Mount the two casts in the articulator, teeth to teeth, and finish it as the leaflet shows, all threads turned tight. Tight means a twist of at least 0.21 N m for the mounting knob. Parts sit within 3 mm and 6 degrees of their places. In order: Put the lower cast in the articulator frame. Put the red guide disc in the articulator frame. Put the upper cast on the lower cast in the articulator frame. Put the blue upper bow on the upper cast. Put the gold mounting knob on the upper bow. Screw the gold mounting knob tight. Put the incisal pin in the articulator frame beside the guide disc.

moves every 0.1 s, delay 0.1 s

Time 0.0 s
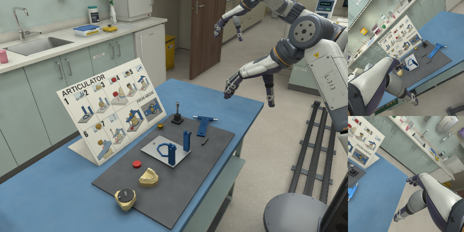C533 R560570525500600500416500554096t515488623i521606624m504606625r487607622l472604602e641551562 L554581400500600500584500446096t515512623i521394624m504394625r487393622l472396602e603588333

hold
R500498500 L500498500
R500494500e500494500 L500494500e500494500
R500488500e500488500 L500489500e501488500
R500483500e500482501 L500483500e501482500
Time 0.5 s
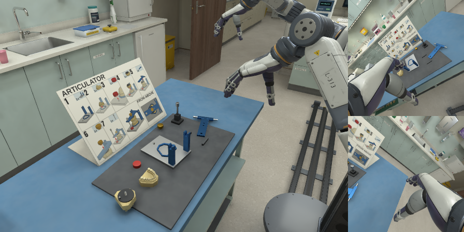C533 R560568525500600500416500554096t515488623i521606624m504606625r487607622l472604602e641550562 L554579400500600500584500446096t515512623i521394624m504394625r487393622l472396602e603587333

R501478500e500478500 L500478500e500478500
R500473500e500475499 L500473500e498475501
R500473500e500475499 L500473500e497475501
R500474500e500476499 L500474500e498476501
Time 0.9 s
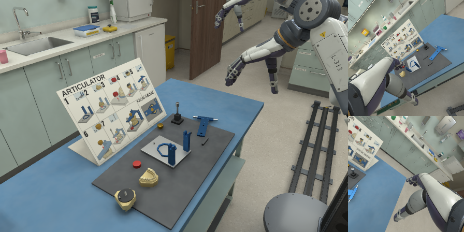C533 R560558525500600500416500554096t515488623i521606624m504606625r487607622l472604602e641541562 L554569400500600500584500446096t515512623i521394624m504394625r487393622l472396602e603578333

R500477500e500478500 L500477500e499478500
R500478500e500478500 L500478500e500478500
R500478500e500478500 L500478500e501478500
R500478500e500477500 L500478500e501477500
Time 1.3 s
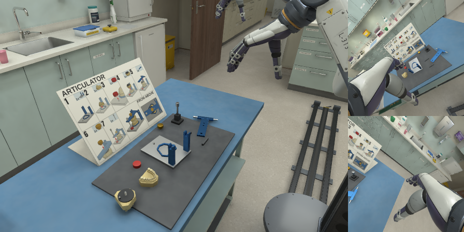C533 R560548525500600500416500554096t515488623i521606624m504606625r487607622l472604602e641532562 L554559400500600500584500446096t515512623i521394624m504394625r487393622l472396602e602568334

R500478500e500477500 L500478500e501477500
R500477500e500477500 L500477500e500477500
R500477500e500478500 L500477500e500477500
R500479500e500479500 L500479500e500479500
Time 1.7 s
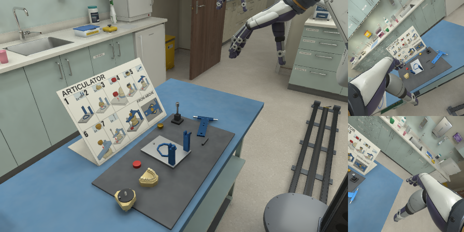C533 R560538525500600500416500554096t515488623i521606624m504606625r487607622l472604602e641522562 L554549400500600500584500446096t515512623i521394624m504394625r487393622l472396602e602558333

R500480500e500479500 L500479500e500479500
R500480500e500479500 L500479500e500479500
R500479500e500479500 L500480500e500479500
R500480500e500480500 L500480500e501480500
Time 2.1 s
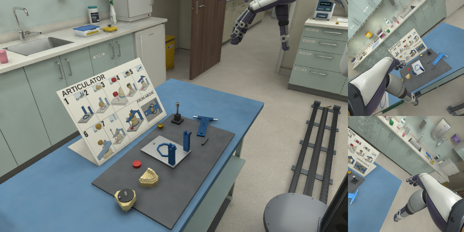C533 R560530525500600500416500554096t515488623i521606624m504606625r487607622l472604602e641513562 L554540400500600500584500446096t515512623i521394624m504394625r487393622l472396602e602549333

R500482500e500481501 L500482500e502481500
R500486500e500483502 L500486500e504483499
R500492501e500489501 L500492500e503489499
R500497500
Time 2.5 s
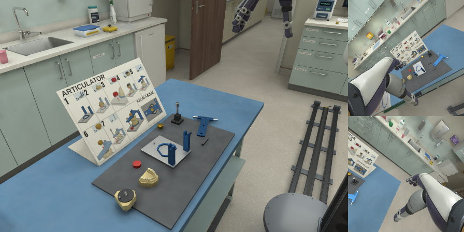C533 R560523525500600500416500554096t515488623i521606624m504606625r487607622l472604602e641505562 L554533400500600500584500446096t515512623i521394624m504394625r487393622l472396602e603541333

hold
hold
hold
hold
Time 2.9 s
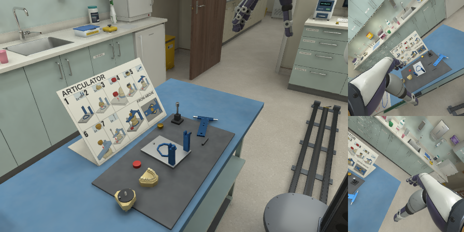C533 R560523525500600500416500554096t515488623i521606624m504606625r487607622l472604602e641504562 L554533400500600500584500446096t515512623i521394624m504394625r487393622l472396602e603540333

B500501498
B500506490
B500515477
B500524463
B499532451
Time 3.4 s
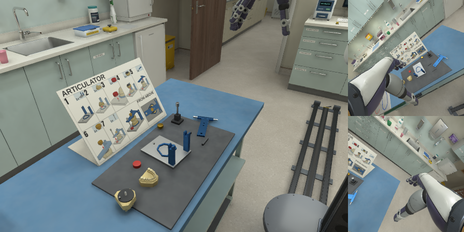C533 R562522528500600500417500556096t515488623i521606624m504606625r487607622l472604602e643504561 L552533403500600500583500444096t515512623i521394624m504394625r487393622l472396602e598540333

B497539440
B496545432
B494548427
B490548424
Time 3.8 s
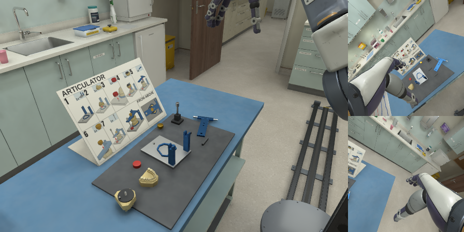C533 R568523533500600500428500569096t515488623i521606624m504606625r487607622l472604602e655504553 L537533411500600500572500431096t515512623i521394624m504394625r487393622l472396602e572540336

B487548423
B485547425
B484543431
B484536439
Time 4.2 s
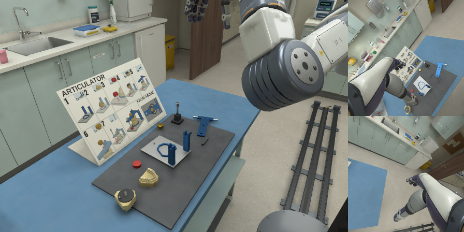C533 R582523536500600500445500584096t515488623i521606624m504606625r487607622l472604602e671504536 L525533425500600500555500416096t515512623i521394624m504394625r487393622l472396602e541540343

B484529449
B487521460
B492514473
L502499502 B496507487
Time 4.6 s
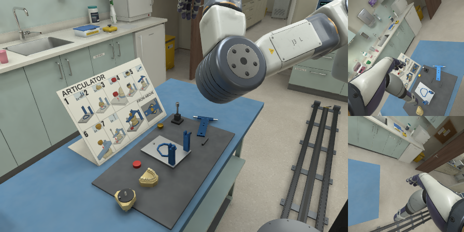C533 R594522534500600500459500591096t515488623i521606624m504606625r487607622l472604602e682504520 L520533433500600500541500409096t515512623i521394624m504394625r487393622l472396602e524540350

hold
hold
hold
hold
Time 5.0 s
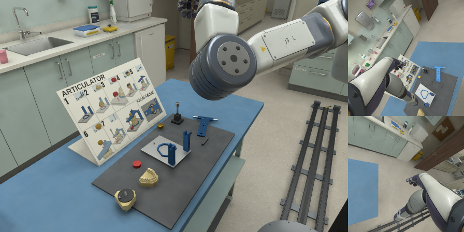C533 R596523534500600500461500592096t515488623i521606624m504606625r487607622l472604602e684504518 L520533435500600500539500408096t515512623i521394624m504394625r487393622l472396602e522540352

hold
R500500500
hold
hold
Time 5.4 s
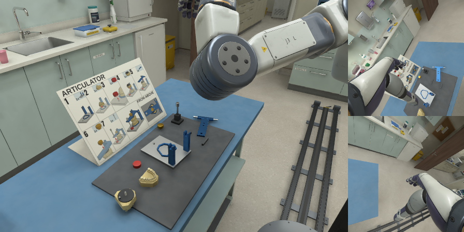C533 R596523534500600500461500592096t515488623i521606624m504606625r487607622l472604602e684504518 L520533435500600500539500408096t515512623i521394624m504394625r487393622l472396602e522540352

hold
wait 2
Li501500500r500513502l500503502
Li502500500m501500500r501546492l502524507
Lm502500500r502562468l506556494
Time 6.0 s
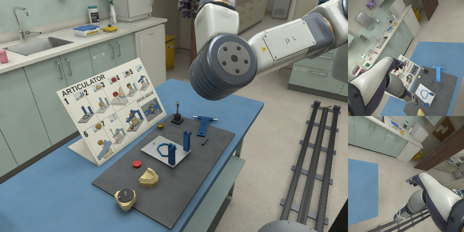C533 R596523534500600500461500592096t515488623i521606624m504606625r487607622l472604602e684504518 L520533435500600500539500408096t515512623i521394624m504394625r487395622l472396602e522540352

Li502500500r502551450l507562465
Lr501522456l505540454
Lr501505477l502511463
Ll500500487
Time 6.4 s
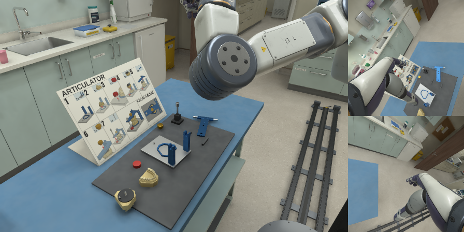C533 R596523534500600500461500592096t515488623i521606624m504606625r487607622l472604602e684504518 L520533435500600500539500408096t515512623i524395624m506394625r490460577l479462576e522540352

Lt500498501i500503501m500502500r501500495l500499494
L498506498500502500500t500488501i500515501m500512500
L495513494500505500500
L491521490500508500500t500488501m500512500
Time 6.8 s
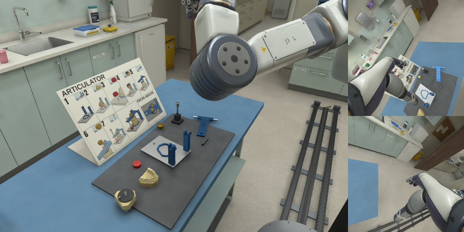C533 R596523534500600500461500592096t515488623i521606624m504606625r487607622l472604602e684504518 L520534435500600500538500407096t515509624i524399626m506397625r490460567l478461560e522541351

L488525488500510500500t500492501i499500500m500503500r500500499
L485532484500512500500t500498500i500501500m500501500
L482538481500515500500t500492500i500505500m500504500
L479546477500519500500t501479499i500513500m500511499r500500497l501499498e527527480
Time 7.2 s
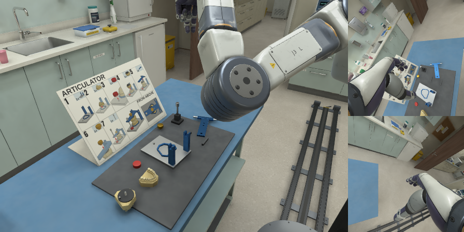C533 R596523534500600500461500592096t515488623i521606624m504606625r487607622l472604602e684504518 L515544430500600500525500403074t515496625i523408626m506407625r490460566l478461559e528550345

L476551475500521500500t500501500i500499500m500501500r500500499l501500499e526523482
L475553474500522500500m500498500r500500501l500500501e523520486
L475554474500522501500e517516492
L475553474500522501500e512511495
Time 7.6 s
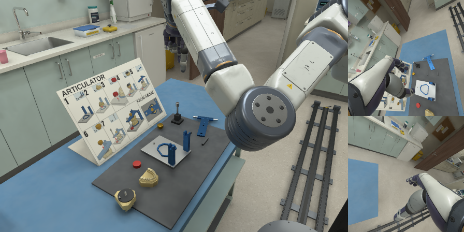C533 R596523534500600500461500592096t515488623i521606624m504606625r487607622l472604602e684504518 L505565419501600500495500400065t515491625i524412626m506411625r490460565l479461558e539560338

L476554474500521500500e506507498
L476554475500521500500e501504501
L476555475500521501500e496501504
L476554476500521501500e492499508
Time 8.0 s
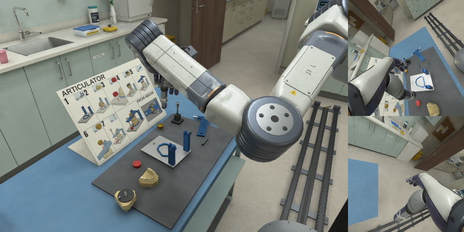C533 R596523534500600500461500592096t515488623i521606624m504606625r487607622l472604602e684504518 L495588408501600500465500406072t515497625i524410626m506409625r490460566l478461560e542563337

L477556476500521501500e488498511
L478555477500520501500e485497514
L479555478500518501500e482497518
L481551481500516501500
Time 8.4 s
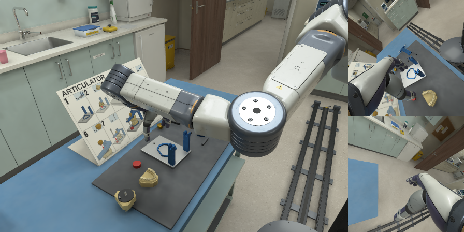C533 R596523534500600500461500592096t515488623i521606624m504606625r487607622l472604602e684504518 L486612398501600500439501421072t515497625i524410626m506409625r490460566l478461560e537563342

L485545485500513501500
L490536489500510501500
L493527493499506501500
L496521496499503501500
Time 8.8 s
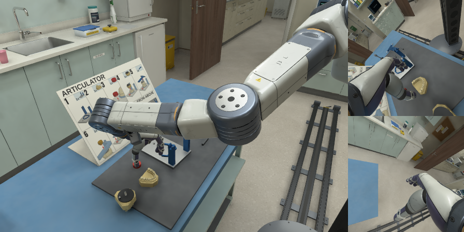C533 R596523534500600500461500592096t515488623i521606624m504606625r487607622l472604602e684504518 L479631392501600501425501434072t515497625i524410626m506409625r490460566l478461560e530563351

L498516498500502501500
L499510499
L499505499
L500503499
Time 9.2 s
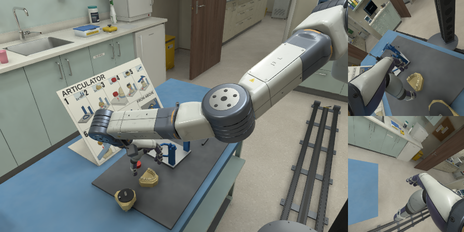C533 R596523534500600500461500592096t515488623i521606624m504606625r487607622l472604602e684504518 L478638390500600500423500437072t515497625i524410626m506409625r490460566l478461560e529566355

hold
hold
hold
L500504500
L500509500
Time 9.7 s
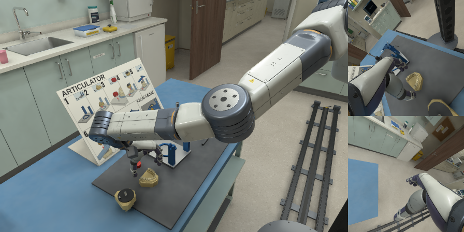C533 R596523534500600500461500592096t515488623i521606624m504606625r487607622l472604602e684504518 L478639390500600500423500437072t515497625i524410626m506409625r490460566l478461560e529566355

L500513500
L500514500
L500514500
L500513500
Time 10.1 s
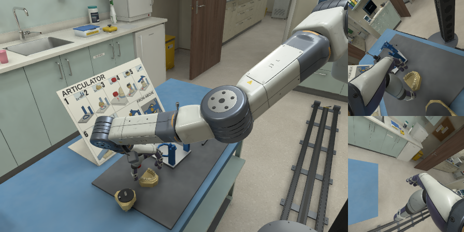C533 R596523534500600500461500592096t515488623i521606624m504606625r487607622l472604602e684504518 L478643390500600500423500437072t515497625i524410626m506409625r490460566l478461560e529568358

L500512500
L501509500
L500507500
L500506500
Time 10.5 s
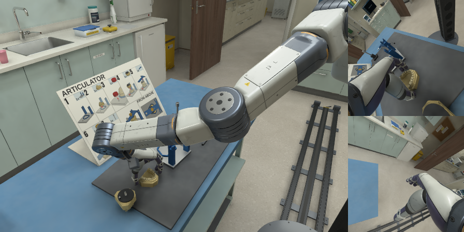C533 R596523534500600500461500592096t515488623i521606624m504606625r487607622l472604602e684504518 L478648390500600500423500437072t515497625i524410626m506409625r490460566l478461560e529570361

hold
L500501500
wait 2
Lt500490500i500511500m500512500
hold
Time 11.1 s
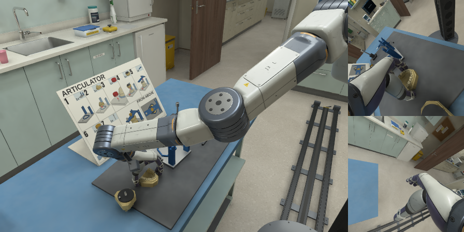C533 R596523534500600500461500592096t515488623i521606624m504606625r487607622l472604602e684504518 L478650390500600500423500437072t515497625i524410626m506409625r490460566l478461560e528571362

Lt500490500i500510500m500506500
Lt500502500i500500499
Lt500494499i500503499m500503499r500500499l500500499
Lt500485498i499507499m500508498r500500497l501500497
Lt501478497i499510499m500511498
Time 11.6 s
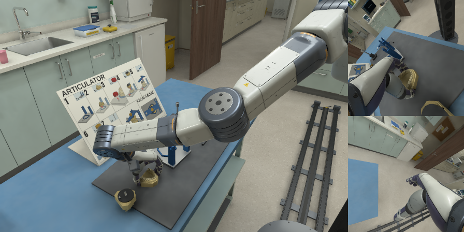C533 R596523534500600500461500592096t515488623i521606624m504606625r487607622l472604602e684504518 L478650390500600500423500437058t515491625i524418625m506418625r490460566l478461560e528571362

Lr500500497l501499497
Lt501478497i499513499m500513498r500500497l501499497
hold
Lr500500497l500500498
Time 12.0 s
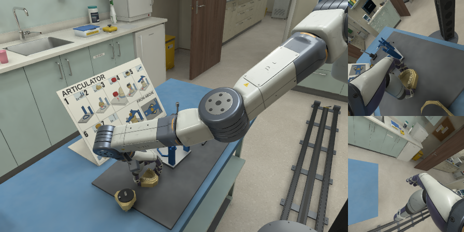C533 R596523534500600500461500592096t515488623i521606624m504606625r487607622l472604602e684504518 L478650390500600500423500437055t515489624i523419625m506419625r490460562l479460556e528571362

Lr500500497l500500498
hold
L500495500r499499497l500499498
L500486500
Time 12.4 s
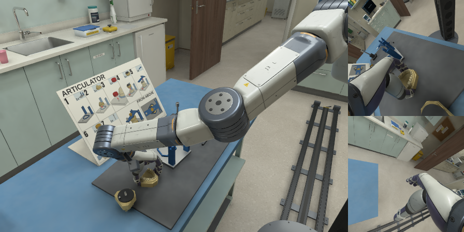C533 R596523534500600500461500592096t515488623i521606624m504606625r487607622l472604602e684504518 L478650390500600500423500437054t515489624i523420625m506420625r491460559l479460553e528571362

L500476501500498500500
L501469502500495500500r500499499l500499499e503485477
L503466505500487500500
L505465509500478500500
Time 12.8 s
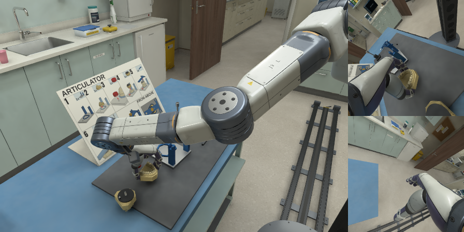C533 R596523534500600500461500592096t515488623i521606624m504606625r487607622l472604602e684504518 L478641391500600500425500434054t515489624i523420625m506420625r490459557l479459552e529567356

L506469512500470499500r500499499
L506473514500466499500
L506478515501464500500
L507482516501463500500
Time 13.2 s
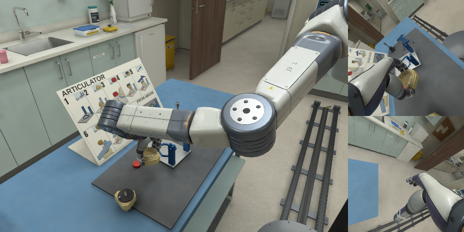C533 R596523534500600500461500592096t515488623i521606624m504606625r487607622l472604602e684504518 L480628395500600499456499410054t515489624i523420625m506420625r490458556l478458551e538566343

L507485516501463500500e528505479
L507488515500464500500
L507491515500464500500
L507493515501464500500
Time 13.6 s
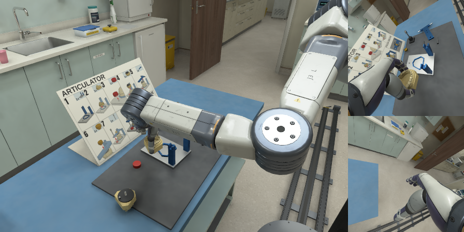C533 R596523534500600500461500592096t515488623i521606624m504606625r487607622l472604602e684504518 L483622402500600499508499400054t515489624i523420625m506420625r490458556l478458551e549568334

L507494516501463500500
L507496516500463499500
L507498516500463499500
L506499516500463500500e510526513
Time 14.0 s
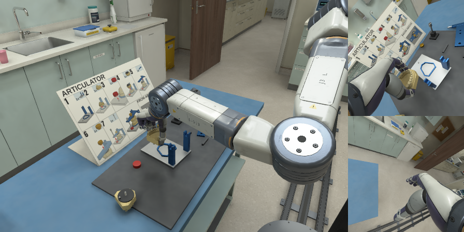C533 R596523534500600500461500592096t515488623i521606624m504606625r487607622l472604602e684504518 L486619408500600499557499418054t515489624i523420625m506420625r490458556l478458551e556570331

L506501516500463500500
L506503516500463500500
L506506516500464500500
L506508516500463500500
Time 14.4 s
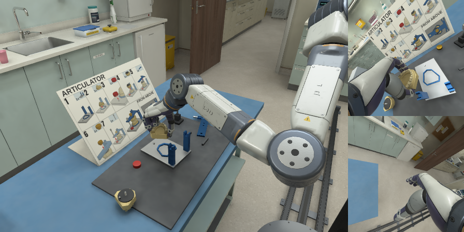C533 R596523534500600500461500592096t515488623i521606624m504606625r487607622l472604602e684504518 L489620415501600500591499458054t515489624i523420625m506420625r490458556l478458551e560582338

L506512515500463500500
L506516515499463500500
L506522515499465500500
L505528513499469499500
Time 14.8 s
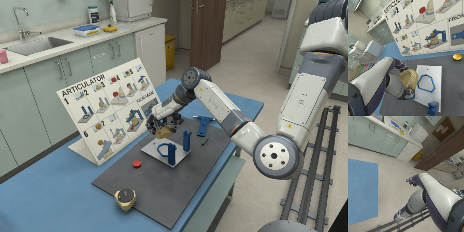C533 R596523534500600500461500592096t515488623i521606624m504606625r487607622l472604602e684504518 L491624421500600501600500510054t515489624i523420625m506420625r490458556l478458551e560595355

L505531510499476499500e505517533
L504530507500484500500e506511522
L502526504500491500500e506507513
L501519501500496500500
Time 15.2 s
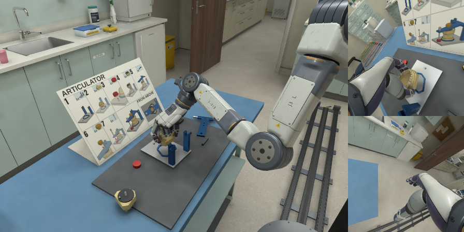C533 R596523534500600500461500592096t515488623i521606624m504606625r487607622l472604602e684504518 L493636426500600500590500545054t515489624i523420625m506420625r490458556l478458551e562603369

L500512500
L501507500
L500503500500500500500
hold
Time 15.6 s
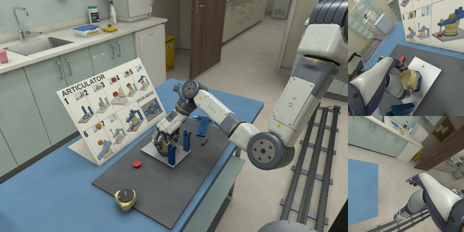C533 R596523534500600500461500592096t515488623i521606624m504606625r487607622l472604602e684504518 L493643426500600500588500548054t515489624i523420625m506420625r490458556l478458551e564604371

Lt502477497r500499499
hold
hold
L500501500
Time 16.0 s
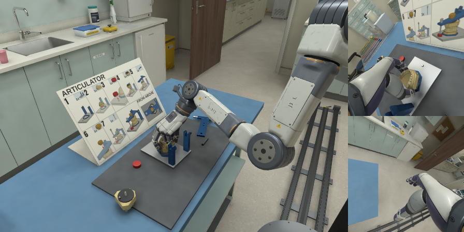C533 R596523534500600500461500592096t515488623i521606624m504606625r487607622l472604602e684504518 L493643426500600500588500548054t516489624i523420625m506420625r490457556l478458551e564604371

L500503500
L500505499501500500500
L500505499
L500505500
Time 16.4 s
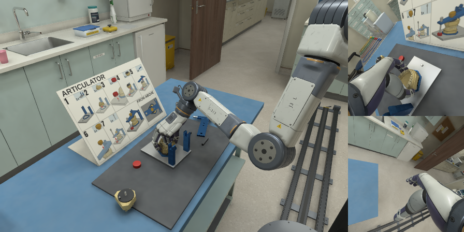C533 R596523534500600500461500592096t515488623i521606624m504606625r487607622l472604602e684504518 L493644426500600501588500548054t516489624i523420625m506420625r490457556l478458551e565604371

L500505500
L500505500
L500504500
L500503500
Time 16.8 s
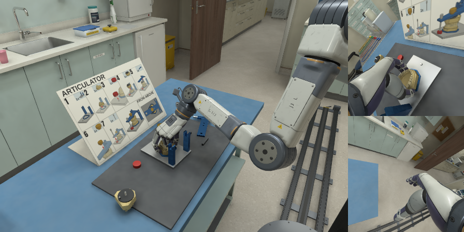C533 R596523534500600500461500592096t515488623i521606624m504606625r487607622l472604602e684504518 L493647426500600501588500548054t516489624i523420625m506420625r490457556l478458551e565605371

hold
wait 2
Lt500482498i500508499m500509498
L500500500t500494500i500503500m500503500
Lt500501500i500499500m500499500
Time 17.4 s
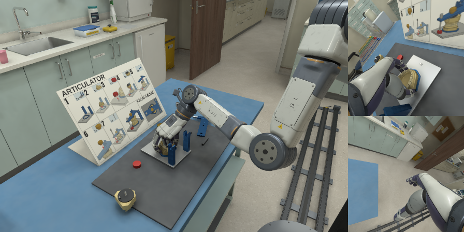C533 R596523534500600500461500592096t515488623i521606624m504606625r487607622l472604602e684504518 L493647426499600501588500548055t516490625i524420625m506420625r490457556l478458551e565605371

Lt500503500i500497500m500497500
Lt500504500i500495500m500495500
Lt500505500i500492500m500491500r500502504l500501501
Li500495500r500501503l501502505
L500499500t499501500m500496500r500502507l500501504
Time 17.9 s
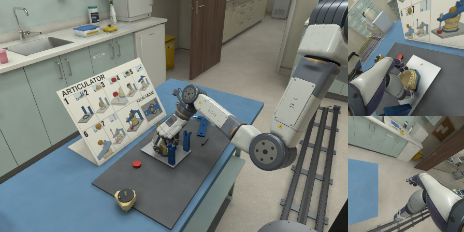C533 R596523534500600500461500592096t515488623i521606624m504606625r487607622l472604602e684504518 L493647426500600501588500548065t516494625i524414625m506415625r490457556l478459551e565605371

L500491500r500501504l500501503
L499482499500501500500m500501500l500500502
L492476495500503500500t500499500r500500502
L484476490500506500500l500500502e485489487
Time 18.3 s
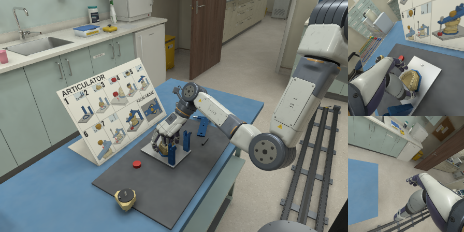C533 R596523534500600500461500592096t515488623i521606624m504606625r487607622l472604602e684504518 L493643426500600501588500548069t515496625i524412625m506411625r490460562l478460556e565604370

L471482481500511500500r500500502
L460489473499515500500r500500502l500500502
L456497471499517500500r500500502
L459503473500516500500
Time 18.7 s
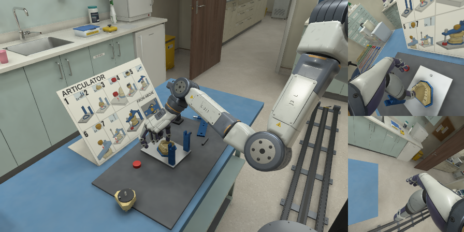C533 R596523534500600500461500592096t515488623i521606624m504606625r487607622l472604602e684504518 L482636419500600501594500534068t515495625i524412625m506411625r490460564l478460558e558598363

L468509479500512500500l501500501
L477512485500509501500
L487513491500505501500
L494513495500502500500l500501500
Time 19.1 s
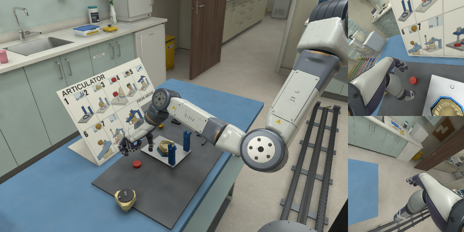C533 R596523534500600500461500592096t515488623i521606624m504606625r487607622l472604602e684504518 L468639410501600500599499516068t515495625i524412625m506411625r490459566l479460559e553593357

L498509498500501500500e499499498
L499505500
hold
hold
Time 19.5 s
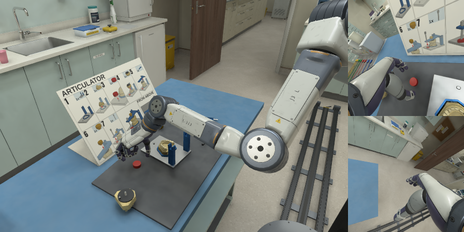C533 R596523534500600500461500592096t515488623i521606624m504606625r487607622l472604602e684504518 L466642408501600500599499513068t515495625i524412625m506411625r490459566l479461559e553592356

L500500500
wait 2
L500505500t500489500i500512500m500512500
L500511500
L500514500t500490500i500511500m500512500
